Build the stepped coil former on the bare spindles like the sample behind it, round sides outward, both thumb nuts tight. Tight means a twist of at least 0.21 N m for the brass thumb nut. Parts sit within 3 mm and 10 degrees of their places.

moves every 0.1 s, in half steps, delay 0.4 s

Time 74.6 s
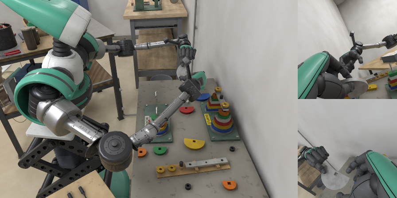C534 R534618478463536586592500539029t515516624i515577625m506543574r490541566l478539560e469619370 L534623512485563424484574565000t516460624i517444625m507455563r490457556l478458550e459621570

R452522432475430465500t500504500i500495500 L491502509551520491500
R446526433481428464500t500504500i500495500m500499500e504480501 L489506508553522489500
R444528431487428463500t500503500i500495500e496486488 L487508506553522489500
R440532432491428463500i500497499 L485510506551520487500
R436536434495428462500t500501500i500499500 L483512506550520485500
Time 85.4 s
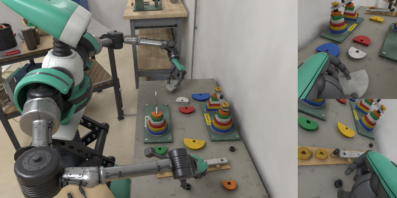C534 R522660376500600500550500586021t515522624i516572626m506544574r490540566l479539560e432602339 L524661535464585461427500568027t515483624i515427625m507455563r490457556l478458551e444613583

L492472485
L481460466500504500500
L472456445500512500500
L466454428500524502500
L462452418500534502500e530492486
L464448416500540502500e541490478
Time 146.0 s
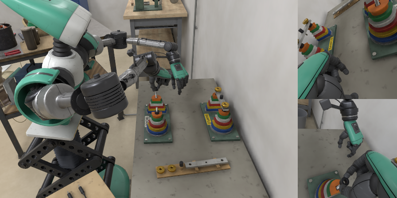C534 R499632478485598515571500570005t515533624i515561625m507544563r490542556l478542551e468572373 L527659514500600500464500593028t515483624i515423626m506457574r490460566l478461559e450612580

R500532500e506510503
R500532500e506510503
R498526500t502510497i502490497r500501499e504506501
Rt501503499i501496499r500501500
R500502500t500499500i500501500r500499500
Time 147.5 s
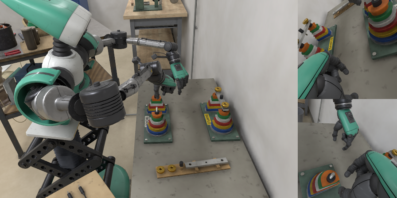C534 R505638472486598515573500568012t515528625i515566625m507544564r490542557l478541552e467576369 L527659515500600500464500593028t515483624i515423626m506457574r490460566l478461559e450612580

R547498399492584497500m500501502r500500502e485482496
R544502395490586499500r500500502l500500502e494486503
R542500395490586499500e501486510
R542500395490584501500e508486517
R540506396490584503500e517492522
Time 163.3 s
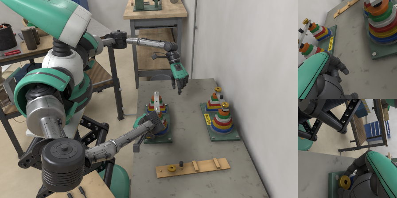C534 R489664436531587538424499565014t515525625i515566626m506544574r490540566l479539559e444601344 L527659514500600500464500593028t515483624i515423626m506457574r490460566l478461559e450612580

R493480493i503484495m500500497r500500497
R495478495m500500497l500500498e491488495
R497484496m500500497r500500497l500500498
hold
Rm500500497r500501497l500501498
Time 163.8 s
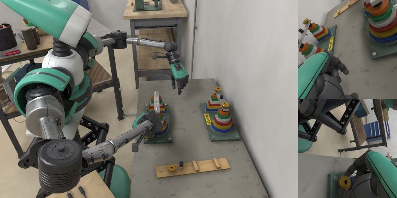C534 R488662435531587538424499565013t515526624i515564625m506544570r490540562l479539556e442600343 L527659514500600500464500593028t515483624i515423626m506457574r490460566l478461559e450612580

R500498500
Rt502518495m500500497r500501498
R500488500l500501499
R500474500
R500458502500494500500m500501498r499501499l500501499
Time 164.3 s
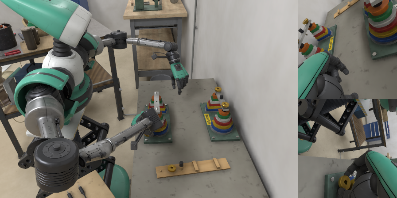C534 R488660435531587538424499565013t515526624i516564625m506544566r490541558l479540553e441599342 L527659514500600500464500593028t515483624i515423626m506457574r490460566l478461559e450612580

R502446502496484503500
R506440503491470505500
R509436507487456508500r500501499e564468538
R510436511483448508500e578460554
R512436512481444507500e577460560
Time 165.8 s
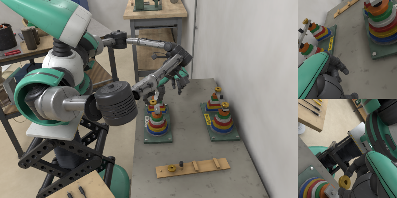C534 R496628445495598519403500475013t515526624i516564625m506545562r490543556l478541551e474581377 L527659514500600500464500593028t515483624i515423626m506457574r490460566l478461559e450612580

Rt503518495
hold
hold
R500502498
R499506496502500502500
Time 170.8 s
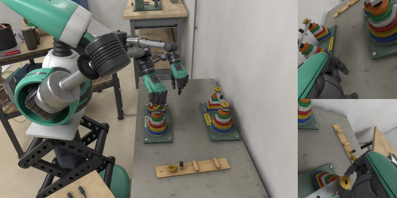C534 R500636448491599494558500419014t515526624i515565625m506545562r490543556l478541551e469557397 L527659515500600500464500593028t515483624i515423626m506457574r490460566l478461559e450612580

R500500500500400500500t500494500i500507500m500499505r500500503l500500503e465514410
R498500498500394500500t500494500i499506500m500499506r500499504l500499503
R498500498500394500500t500497500m500500506r500498507l501498506e456538399
R500500500500394500500m500500506r500499504l500499504
R500498502500398500500t500501500m500500506r500501503l500500503
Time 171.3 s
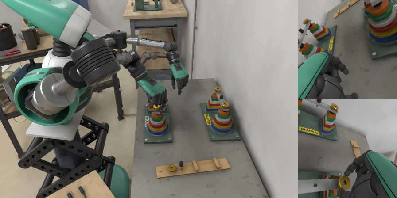C534 R500636448500600500590500456019t515522624i516569625m506545562r490543556l478541551e463555384 L527659515500600500464500593028t515483624i515423626m506457574r490460566l478461559e450612580

R500500500502402500500r500500502l500500502e463550435
R502498500502406500500r500500502
R502498500502410500500m500500501
R500500500502412500500r500499501l501500501e509568477
R500500500502412502500r500499501
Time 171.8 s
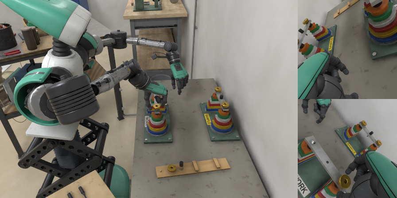C534 R499636448500600499589501546025t515519624i515574625m506544572r490542563l478540557e453566360 L527659514500600500464500593028t515483624i515423626m506457574r490460566l478461559e450612580

R500502498500410502500
R500500500500404500500r500500501
R500500502500398500500
R500500502500394500500e562522554
R498500500500394500500
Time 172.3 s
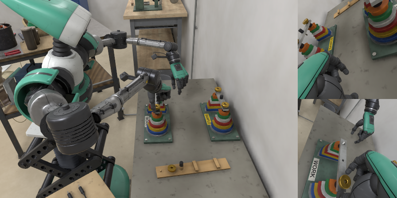C534 R499636448500600500528500596025t515519624i515574625m506544574r490540565l479540559e452580352 L527659514500600500464500593028t515483624i515423626m506457574r490460566l478461559e450612580

R498500500500394500500e558510569
R500500500500396500500
R500500500500396500500e549500580
R500500500498394500500
R500500500498394498500e535494580
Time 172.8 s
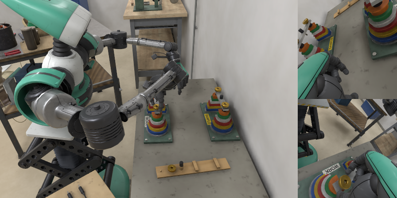C534 R499635448500600500448500585025t515519624i515574625m506544574r490541566l479540559e466587363 L527659514500600500464500593028t515483624i515423626m506457574r490460566l478461559e450612580

R500500500498396498500t500502500i500498500e524478573
R500500498498414498500t500505500i500495500e510456557
R500498498497438496500e504460540
R500498498498464498500t500505500i500495500
R500500498498484500500t500504500i500495500
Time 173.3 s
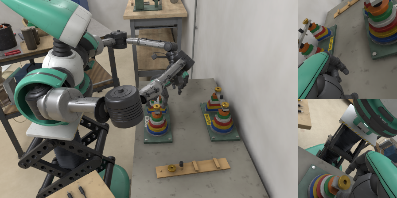C534 R499635448499600502400499508025t515519624i515574625m506544574r490541566l479540559e478588383 L527659514500600500464500593028t515483624i515423626m506457574r490460566l478461559e450612580

R502502498498512500500t500499500i500495500
R500500500500538498500i500495500
R500500500500572498500t500503499i500498499
R500500500500598500500t500513498i501489497m500500499r500500498l500500499e479504438
R500500500502610500500t501521495i502482494m500500497r500500497l500500497
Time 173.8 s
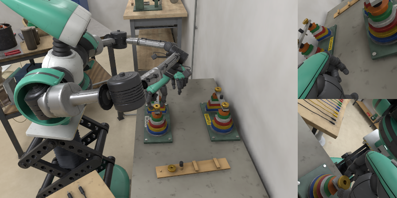C534 R499635448499600500408499460016t515524625i515567626m506544574r490541566l479540559e479582392 L527659514500600500464500593028t515483624i515423626m506457574r490460566l478461559e450612580

R500498500502614500500t502523493i503478492e458496413
R500498500502614500500t503522493m500500497r500500497
R500498500502614500500t503522493i504478492m500500497r500500497l501501498e442488415
R500498500502614500500m500500497l501501498
R502498500502614500500m500500497r500500497l500501498e432480431
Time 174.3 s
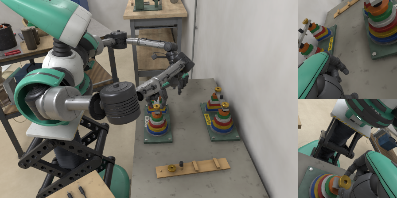C534 R499636448500600500406500534013t514526624i515565625m506544572r490540564l479540557e476583380 L527659514500600500464500593028t515483624i515423626m506457574r490460566l478461559e450612580

R502498500502612498500
R500498498500608498500t504521493m500500497r500501497l500500498
R500498498502598498500e446452477
R500498500502586498500m500500497r500501498l500501498
R500498500500580500500
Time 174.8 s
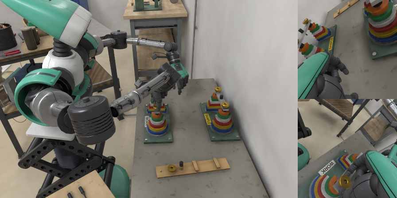C534 R499636448499600500470500595012t514527624i516565625m507544568r490540560l479541554e461580360 L527659514500600500464500593028t515483624i515423626m506457574r490460566l478461559e450612580

R498500500500578500500m500501498r499501499l500501498e484450516
R498500500500578500500e502478514
R498500500500580500500e520502513
R500500498500590500500r500501499e539504533
R500500498498604500500
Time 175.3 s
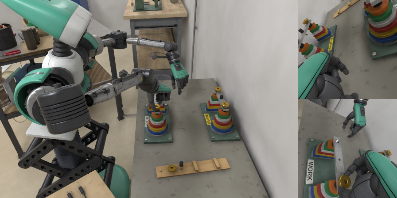C534 R499636449500600500558500582012t515527624i516565625m507544564r490541557l478542552e449568355 L527659514500600500464500593028t515483624i515423626m506457574r490460566l478461559e450612580

R500500500498614500500e553452590
R498500500500616500500
R498500498500616500500e548464611
R500500498500612500500
R498500500498592500500e530486585
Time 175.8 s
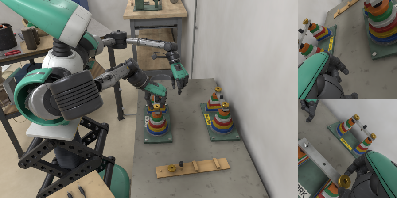C534 R499636448500600500599500514013t516527624i516565625m507545563r490543556l478542551e455564362 L527659514500600500464500593028t515483624i515423626m506457574r490460566l478461559e450612580

R498500500498566500500t501519495i502481494
R498500498500540500500t501508498i501492498
R498500498500520500500t500499500i501500500
R498500498500490502500t500499500i501501500
R500500500500460502500t500499500i500502500
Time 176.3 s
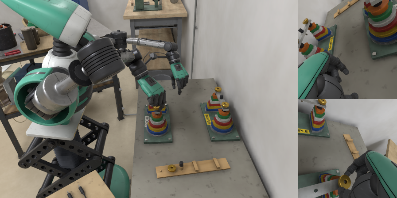C534 R499636448500600500571499429013t516527624i516565625m507545563r490543556l478542550e466556388 L527659515500600500464500593028t515483624i515423626m506457574r490460566l478461559e450612580

R500500500500428500500t500498500i500502500e478500442
R500500500500404500500t500496500i500504500m500500501
R500498500500390500500t499494500i499506500m500499505r500498503l500499501e460522399
R500498500502386500500m500500506r500498506l501498505
R498498500502386500500t499498500m500500506r500499505l500498504e449550394
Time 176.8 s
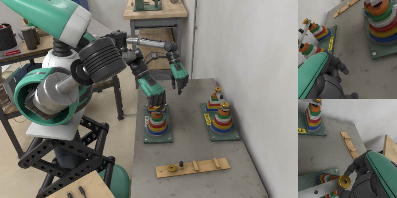C534 R499636448499600500570500429016t516525624i516567625m507545563r490543556l478542550e466557389 L527659515500600500464500593028t515483624i515423626m506457574r490460566l478461559e450612580

R498500500502386500500m500500506r500500503l501498506
R500498502502394500500r500500502l500499504e458550429
R500498502502404500500m500499503r500500502l501500504
R502496500502412500500r500500502l500500502
R502498500502414500500m500500501r500500502l500500502e500556474
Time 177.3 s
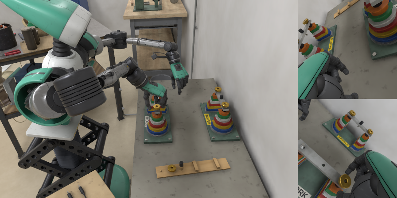C534 R499636448500600499597501525025t515519624i515574625m507544570r490541561l478540555e457564365 L527659514500600500464500593028t515483624i515423626m506457574r490460566l478461559e450612580

R502498502502416500500r500500502l500500501e518570485
R500500500502410500500e532578500 Le500500500
R500500498502402500500r500499501
R500500500500394500500r500499501
R500500502500388500500
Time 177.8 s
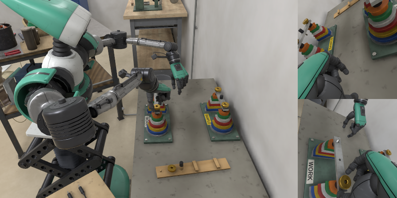C534 R499636449500600499546501589024t515519624i515574625m507544574r490541564l478539559e451576353 L527659514500600500464500593028t515483624i515423626m506457574r490460566l478461559e450612580

R498500502500386500500e566516568
R498500500500386500500
R498498500500386500500e560502587
R500500500498384500500e553490592
R500500500498384498500t500505500i500495500e545482593
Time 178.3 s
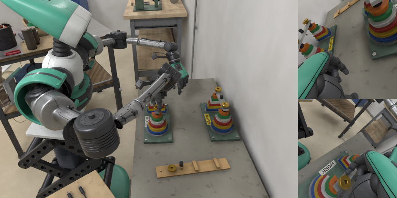C534 R499636448500600500457500590024t515519624i515574625m507544574r490540566l479539560e463590359 L527659514500600500464500593028t515483624i515423626m506457574r490460566l478461559e450612580

R500500498498386498500e534480584
R500498498498396498500i500495500e520462572
R502500498495418497500t500504500i500495500e508448555
R502500498495446497500i500495500e501454538
R500498498498474498500t500498500i500495500
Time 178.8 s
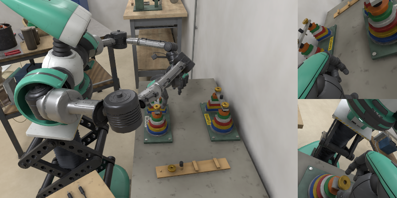C534 R499636448499600502402499520023t515520624i515573625m507544574r490540566l479539560e477590380 L527659514500600500464500593028t515483624i515423626m506457574r490460566l478461559e450612580

R500498498t499500500i500499500
Rt500508498i501492497m500500499r500500499l500500499
Rt501517496i503484495m500500497r500500497l501500497
R500500500500510500500t501513497i502487496
R500498500500532500500m500500497r500500497
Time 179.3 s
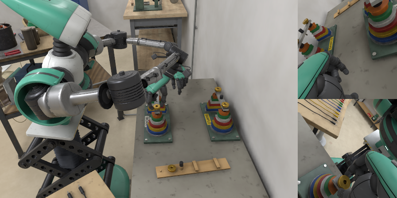C534 R499636448499600500409500458017t515523624i515566626m507544574r490540566l479539560e479581392 L527659515500600500464500593028t515483624i515423626m506457574r490460566l478461559e450612580

R502498498500560500500t501513497m500500497r500500497l501500497e492502469
R500500498500588500500i501487496m500500497
R500498500500606498500t503514497i502486496m500500497r500500497e472496429
R500498500502614500500t504516496i502483495m500500497r500500497l500500498
R502498500502614500500t504519495i503481494m500500497l500500498e454494414
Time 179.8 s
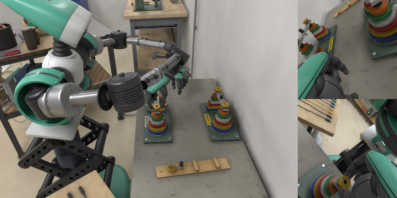C534 R499636448499600500404500473014t514525624i516565625m507544571r490540562l479539557e479582391 L527659515500600500464500593028t515483624i515423626m506457574r490460566l478461559e450612580

R502500498502614500500t504521494i503479493m500500497r500501498l500501498
R502500498502616500500i504478492m500500497e436484418 Le500502500
R502498498502616500500t504520494l500501499
R502498498502612498500m500501498r499501499l500501499e431470441
R502500498502608498500
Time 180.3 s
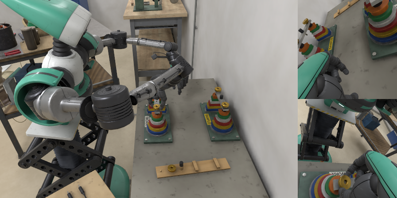C534 R499636448500600500422500562013t514527624i515565625m507544566r491540558l479539553e472582373 L527659514500600500464500593028t515483624i515423626m506457574r490460566l478461559e450612580

R500498498502602498500
R500498498502590500500i503478492r500501499l500501499e453442492
R500498498502578500500
R500500498500574498500e474438520
R498500498498574498500e491462519
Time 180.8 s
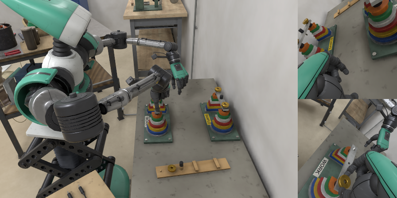C534 R499636449500600500510500600013t515527624i516565625m507545563r490541557l479541552e456575356 L527659515500600500464500593028t515483624i515423626m506457574r490460566l478461559e450612580

R498500498500574500500e506488513
R500502498500576500500e522506511
R500500498500590500500e537496535
R500500498498604500500
R498500500500612500500e548452596
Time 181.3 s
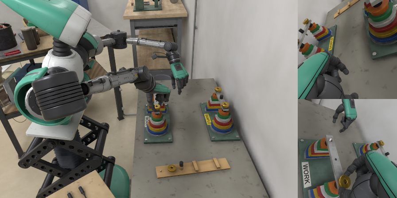C534 R499636449500600500572500569013t515527624i516565625m507545562r490542556l478542551e448562358 L527659515500600500464500593028t515483624i515423626m506457574r490460566l478461559e450612580

R498500500500616500500
R500500500500616500500t504520494r500501500e542464613
R500500500500610500500
R500500500500588500500
R500500500500562500500t503516496i501484495e517498552
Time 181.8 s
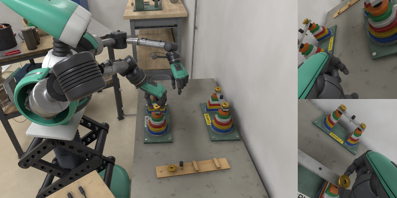C534 R499636448500600500599500489013t515527624i516565625m507545562r490542556l478542551e456557370 L527659514500600500464500593028t515483624i515423626m506457574r490460566l478461559e450612580

R500500498500536502500t501505499i501494499
Rt500499500i501501500
R500500500500484502500t500499500i501501500
R500500500500454500500t500499500i500502500
R500500500500424500500t500498500i500502500e477500439
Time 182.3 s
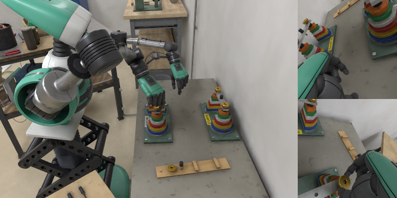C534 R499636448501600500564499423013t516526624i515565625m507545562r490543556l478542551e464553392 L527659514500600500464500593028t515483624i515423626m506457574r490460566l478461559e450612580

R500500500500400500500t499495500i500506500m500499502r500499501l500499501
R500500500500388500500t499495500i499506500m500499506r500500503e461524394
R498500500500386500500i499505500r500499504l501498505
R498498500502388500500t500499500m499500506r500498507l500499504e453550397
R498498500502392500500m499500506l500499503
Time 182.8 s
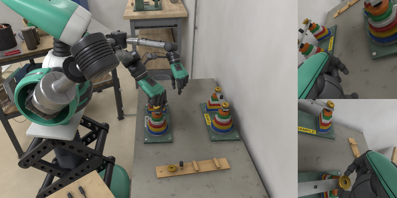C534 R499636448500600499587500450018t516523624i516568625m507545562r490543556l478542551e463553387 L527659515500600500464500593028t515483624i515423626m506457574r490460566l478461559e450612580

R500498500502400500500i500501500r500499505l501498503
R500498500502408500500m500500504r500500502l501499503
R502498502502414500500r500500502
R500498502502416500500e508570473
R500500502502416500500l500500501e524586483
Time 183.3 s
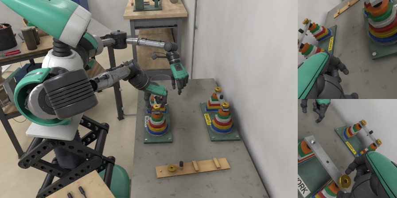C534 R499636448500600499593500537025t515519624i515574625m506544570r490540563l478540555e452563361 L527659514500600500464500593028t515483624i515423626m506457574r490460566l478461559e450612580

R500502498500412502500l500500501e534588495 Le500500500
R500500498500402502500
R500500500500392500500
R500498502502388500500
R498500502500386500500e564514566
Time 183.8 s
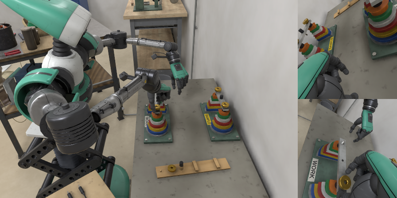C534 R499636449501600499532500595025t515519624i515575625m506544574r490540566l479539559e452579352 L527659514500600500464500593028t515483624i515423626m506457574r490460566l478461559e450612580

R498500500500386500500
R500500500500386500500e560500587
R500500500498386500500e553492590
R500500498498386498500e542484587
R500500498498386498500e534482584
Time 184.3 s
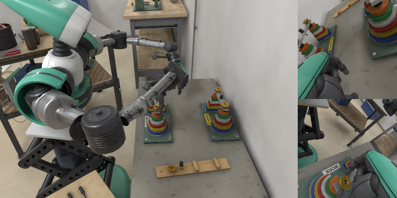C534 R499636448500600500440500580025t515519624i515575625m506544574r490540566l479539559e466591362 L527659514500600500464500593028t515483624i515423626m506457574r490460566l478461559e450612580

R500498498498398498500t500505500i500495500e520462572
R502500498497422496500e511462553
R502498498497450496500t500505500i500495500
R500500498498472498500t500504500i500495500
R500500498498498500500t500499500i500495500
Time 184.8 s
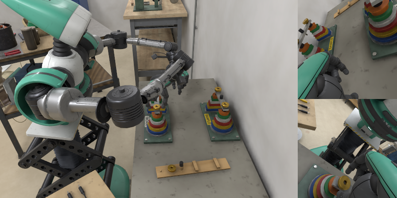C534 R499636448499600502400499491025t515519624i515575625m506544574r490540566l479539559e478589384 L527659514500600500464500593028t515483624i515423626m506457574r490460566l478461559e450612580

R500500500500528500500i500495500
R500500500500558498500i500495500e492498473
R500500500500588498500t500504499i500497499
R500500500500606500500t501513497i501488496m500500498r500501498l500501499e474502431
R500500500502614502500t502521495i503481493m500500497r500500497l501500497
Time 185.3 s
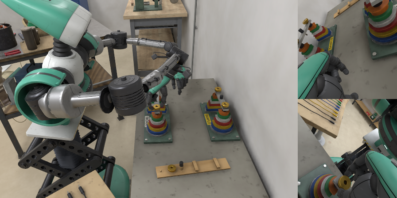C534 R499636448499600500407499463017t515523625i516567626m506544574r490540566l479539559e480585391 L527659514500600500464500593028t515483624i515423626m506457574r490460566l478461559e450612580

R502498500502616500500t502523494i503478492l501501497e454494414
R502498500502616500500m500500497r500500497
R502498500502614500500m500500497r500500497l501500498e436484416
R502498500502614500500m500500497l500500498
R502498498500614498500t503521494m500500497r500500497l500500498
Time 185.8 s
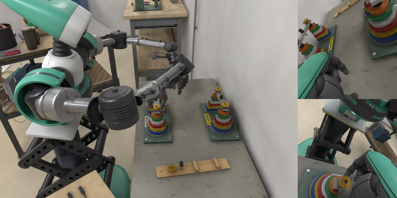C534 R499636448500600500411500545013t515526624i516565625m506544572r490540564l479539557e475585377 L527659514500600500464500593028t515483624i515423626m506457574r490460566l478461559e450612580

R502498498502610498500e435466453
R502498498502604498500m500500497r500500497l500501498
R502498498502594500500
R500500498502584500500m500500497r499501498l500501498
R500500498500580498500
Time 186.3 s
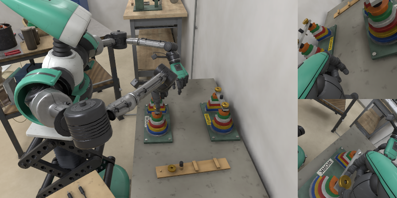C534 R499636449500600499491501600012t515527624i515565625m506544568r491540560l479540554e459582358 L527659515500600500464500593028t515483624i515423626m506457574r490460566l478461559e450612580

R500500498500580498500e499480510
R500500498500582498500t501520494m500501498r500501499l500501499e518504512
R500502498500590500500e538510525
R500502498498602500500
R500500498498612500500r500501499
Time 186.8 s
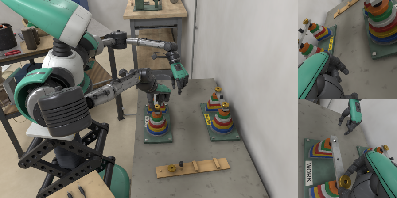C534 R499636449500600500565500576012t516527624i515565625m507544564r490541557l479541552e450570354 L527659515500600500464500593028t515483624i515423626m506457574r490460566l478461559e450612580

R498502498498616498500e558456601
R497502496498616498500
R497500496498614500500t501519494i504479493r500501500e541464609
R498500498498600500500t500509498i502490498
R498500498498578500500t499500500i500501500r500499500e521488566
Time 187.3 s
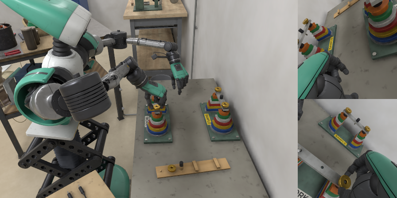C534 R499636448500600500600500497013t515527624i515565625m507545563r490542556l478542551e459567364 L527659515500600500464500593028t515483624i515423626m506457574r490460566l478461559e450612580

R498500498500548500500t500499500r500499500
R498500498500520500500t500499500i499501500
Rt500498500i499501500
R500500500t500497500i500503500
Rt500494500i500507500m500499505r500498502l500499501
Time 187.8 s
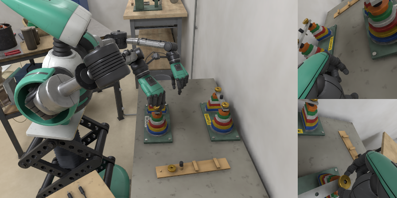C534 R499636448500600500563500422015t515525624i516566626m507545563r490542556l478542551e469560388 L527659515500600500464500593028t515483624i515423626m506457574r490460566l478461559e450612580

Rt500496500m500499506r500499506l501498505
Rm500500506r500500505l500499504
Rm500500506r500500504l500499503
R500498500500490500500m500500505r500500502l501498503
R500496500500468500500m500499504r500500502l501498503
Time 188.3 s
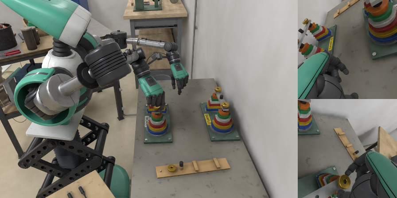C534 R499637448500600499560500420022t515521624i515572626m507544565r490541557l478541551e469560390 L527659514500600500464500593028t515483624i515423626m506457574r490460566l478461559e450612580

R502496500500440500500m500500503r500500502e480496454
R502498500500412500500r500500502
R500498500500396500500r500500502l500500501e461514405
R498498500502388500500r500500502
R498500500502386500500l500501501e445540393
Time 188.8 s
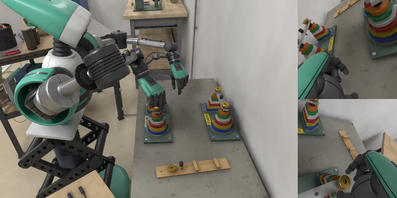C534 R499636448500600499571500430025t515519624i515575626m507544573r490541563l479538557e469560388 L527659515500600500464500593028t515483624i515423626m506457574r490460566l478461559e450612580

R498502498502386500500l500501501
R500498500502390500500
R500498500502400500500
R500498500502410500500
R500500500502414500500
